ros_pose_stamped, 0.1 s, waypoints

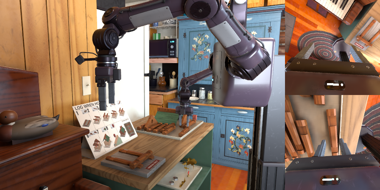R 223 -501 72, 0 0 -100, -93 38 0, 40. L 551 307 363, 0 0 -100, 0 -100 0, 110. Base. Camera 367 1043 499, 9 -99 -14, -100 -9 -1
right_pose: {position: {x: 0.2228, y: -0.5011, z: 0.0722}, orientation: {x: -0.557, y: 0.830, z: -0.001, w: 0.002}}
right_gripper: {position: 0.0403}
left_pose: {position: {x: 0.5507, y: 0.3068, z: 0.3628}, orientation: {x: -1.000, y: 0.000, z: 0.000, w: 0.000}}
left_gripper: {position: 0.1100}
base: {forward: 0.0000, left: 0.0000, turn_left: 0.000}

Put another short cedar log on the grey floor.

right_pose: {position: {x: 0.2194, y: -0.5011, z: 0.0675}, orientation: {x: -0.554, y: 0.833, z: 0.000, w: 0.001}}
left_pose: {position: {x: 0.5525, y: 0.3065, z: 0.3619}, orientation: {x: -1.000, y: 0.000, z: 0.000, w: 0.000}}
base: {forward: -0.0002, left: -0.0003, turn_left: 0.000}
